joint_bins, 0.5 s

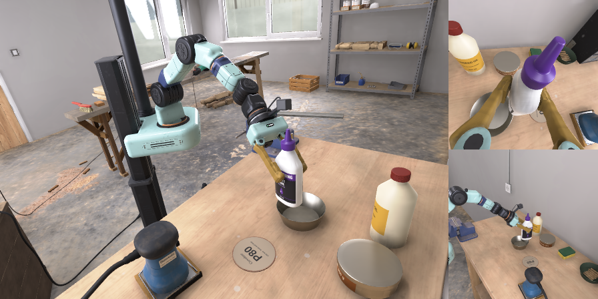R joints 49 43 85 -88 18 -77, 344 -435 182, 25 -77 -59, -95 -31 0, 40. Torso joints 796. Camera 198 -920 502, 3 89 -46, 99 -9 -12

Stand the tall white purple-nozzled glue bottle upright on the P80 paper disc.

161 152 135 45 136 217 87 128
